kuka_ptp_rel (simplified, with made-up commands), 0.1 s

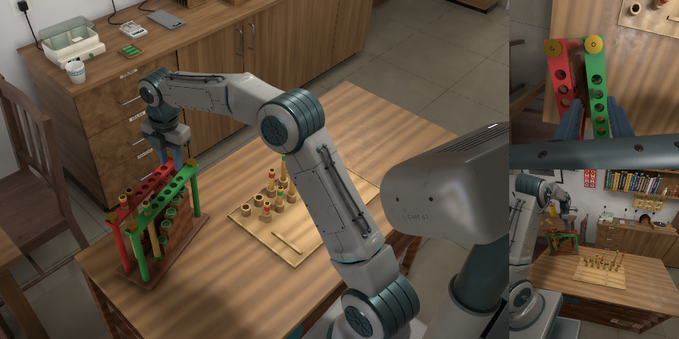R joints 8 37 14 72 -9 72 -99, 662 0 290, 0 0 -100, -97 -25 0, 32. Torso joints 596. Base. Camera -96 516 1119, 49 -53 -69, -74 -68 0

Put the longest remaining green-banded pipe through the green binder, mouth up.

PTP_REL {A1 2.31, A2 -0.44, A3 -0.17, A4 1.16, A5 0.15, A6 -0.76, A7 -2.32}
